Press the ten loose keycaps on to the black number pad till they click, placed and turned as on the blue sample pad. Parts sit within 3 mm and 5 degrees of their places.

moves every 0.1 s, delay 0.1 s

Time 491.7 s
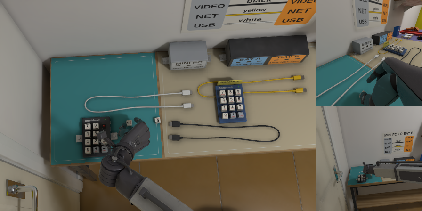C574 R480820331469579552586500552009t515527622i515568623m506536587r491531579l482532571e493777274

R505498503498481499500
R505498504499481499500
R505499504499481500500
R504499504499481499500
R504499504499481499500
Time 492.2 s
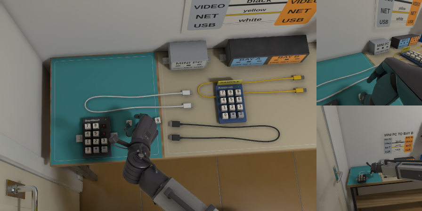C574 R482819332454581536561499579009t515527622i515568623m506536587r491531579l482532571e508775275

R504500504499481499500
R504500504499481499500
R504500504499481499500
R504501504498481499500
R504501504498482499500
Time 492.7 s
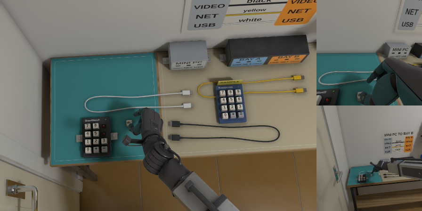C574 R483819333447583516529500596009t515527622i515568623m506536587r491531579l482532571e521774280

R503500505499481499500
R503501504500481499500
R503501504500483499500
R503501503499486499500
R502501503499489499500
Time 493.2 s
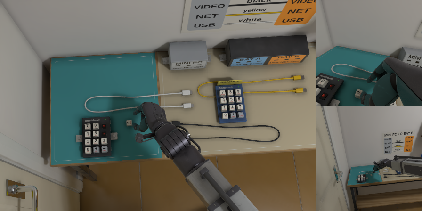C574 R484820334447585498497500600009t515527622i515568623m506536587r491531579l482532571e530774288

R501500502500492500500
hold
hold
hold
R494510500500501500500
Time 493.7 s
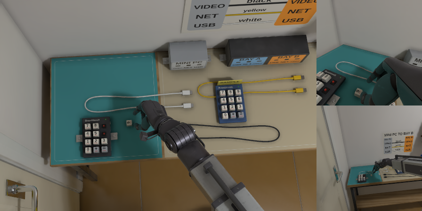C574 R484820334447585495490500600009t515527622i515568623m506536587r491531579l482532571e531774290

R488519500500502500500
R489519500500503500500
R492515499
R495511500500501500500
R498508501t500501500i500499500
